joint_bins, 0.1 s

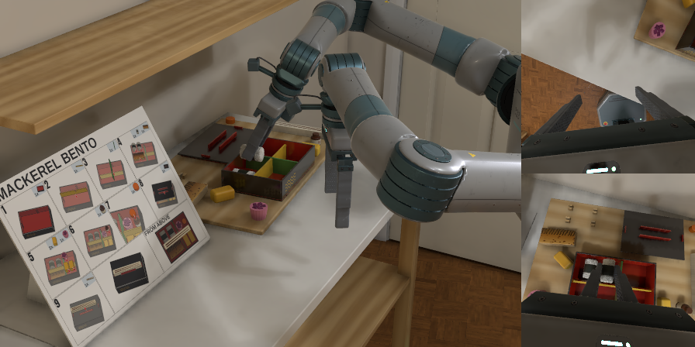R joints 111 43 -105 112 -103 86 96, 656 -264 79, 39 -20 -90, -46 -89 0, 29. L joints 105 28 -85 111 -73 97 -95, 516 84 124, 0 0 -100, 0 -100 0, 128. Torso joints 519. Base. Camera 755 1481 880, -6 -90 -44, -100 7 0

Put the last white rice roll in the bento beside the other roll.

125 128 127 129 125 126 130 55 128 128 128 128 128 128 128 255 128 128 128 128
